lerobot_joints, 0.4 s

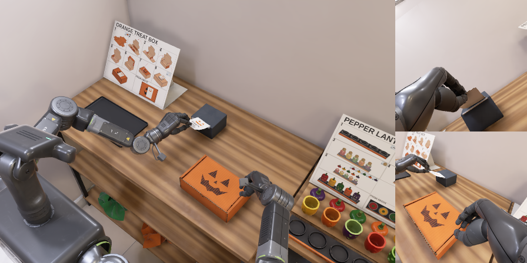R joints 103 66 -106 90 125 -42 -6, 532 -277 952, -13 45 -88, 93 37 6, 9, tips 15 34 124, 21 58 125, 4 58 125, -13 58 122, -28 60 109. L joints 88 29 -117 89 -34 -58 130, 676 79 931, 82 -20 -53, -51 13 -85, 0, tips 16 -42 123, 20 -52 126, 4 -52 124, -12 -46 120, -28 -49 110. Torso joints 259. Base. Camera -78 -559 1958, 53 42 -74, 61 -79 -1
{"right_j1.pos": 102.8, "right_j2.pos": 66.1, "right_j3.pos": -106.3, "right_j4.pos": 90.1, "right_j5.pos": 125.4, "right_j6.pos": -42.2, "right_j7.pos": -5.8, "right_grip.pos": 9, "right_thumb_x.pos": 15.1, "right_thumb_y.pos": 34.5, "right_thumb_z.pos": 124.2, "right_index_x.pos": 21.3, "right_index_y.pos": 58.0, "right_index_z.pos": 125.4, "right_middle_x.pos": 4.0, "right_middle_y.pos": 58.1, "right_middle_z.pos": 125.2, "right_ring_x.pos": -12.7, "right_ring_y.pos": 58.5, "right_ring_z.pos": 121.9, "right_little_x.pos": -27.6, "right_little_y.pos": 60.4, "right_little_z.pos": 109.4, "left_j1.pos": 88.1, "left_j2.pos": 29.4, "left_j3.pos": -116.7, "left_j4.pos": 88.6, "left_j5.pos": -33.8, "left_j6.pos": -57.7, "left_j7.pos": 130.1, "left_grip.pos": 0, "left_thumb_x.pos": 16.3, "left_thumb_y.pos": -41.8, "left_thumb_z.pos": 123.4, "left_index_x.pos": 19.7, "left_index_y.pos": -51.5, "left_index_z.pos": 125.8, "left_middle_x.pos": 4.1, "left_middle_y.pos": -52.1, "left_middle_z.pos": 124.4, "left_ring_x.pos": -12.3, "left_ring_y.pos": -45.8, "left_ring_z.pos": 120.1, "left_little_x.pos": -27.7, "left_little_y.pos": -48.6, "left_little_z.pos": 109.6, "t1.pos": 259.0, "forward.pos": 0.0, "left.pos": 0.0, "turn_left.pos": 0.0}

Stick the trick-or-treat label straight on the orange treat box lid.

{"right_j1.pos": 100.7, "right_j2.pos": 59.3, "right_j3.pos": -103.0, "right_j4.pos": 81.8, "right_j5.pos": 128.1, "right_j6.pos": -51.7, "right_j7.pos": -23.8, "right_grip.pos": 5, "right_thumb_x.pos": 15.1, "right_thumb_y.pos": 36.1, "right_thumb_z.pos": 123.8, "right_index_x.pos": 20.8, "right_index_y.pos": 56.9, "right_index_z.pos": 125.9, "right_middle_x.pos": 4.0, "right_middle_y.pos": 57.1, "right_middle_z.pos": 125.2, "right_ring_x.pos": -12.7, "right_ring_y.pos": 58.2, "right_ring_z.pos": 121.9, "right_little_x.pos": -27.6, "right_little_y.pos": 60.3, "right_little_z.pos": 109.4, "left_j1.pos": 87.2, "left_j2.pos": 24.5, "left_j3.pos": -115.3, "left_j4.pos": 96.1, "left_j5.pos": -32.0, "left_j6.pos": -68.9, "left_j7.pos": 123.6, "left_grip.pos": 0, "left_thumb_x.pos": 16.9, "left_thumb_y.pos": -60.0, "left_thumb_z.pos": 115.6, "left_index_x.pos": 19.5, "left_index_y.pos": -37.3, "left_index_z.pos": 119.9, "left_middle_x.pos": 4.3, "left_middle_y.pos": -48.3, "left_middle_z.pos": 122.6, "left_ring_x.pos": -11.6, "left_ring_y.pos": -45.5, "left_ring_z.pos": 120.3, "left_little_x.pos": -27.7, "left_little_y.pos": -48.6, "left_little_z.pos": 109.6, "t1.pos": 259.4, "forward.pos": 0.1, "left.pos": 0.0, "turn_left.pos": 0.0}
